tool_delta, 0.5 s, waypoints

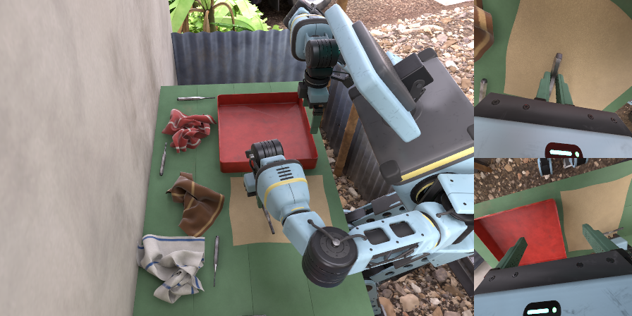R 214 752 865, 0 100 0, 6 0 -100, 110. L 78 930 682, 1 100 0, 97 -1 24, 13. Base. Camera 974, 0 73 68, 100 0 0

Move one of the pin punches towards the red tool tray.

R500500500 L521495505501501516487
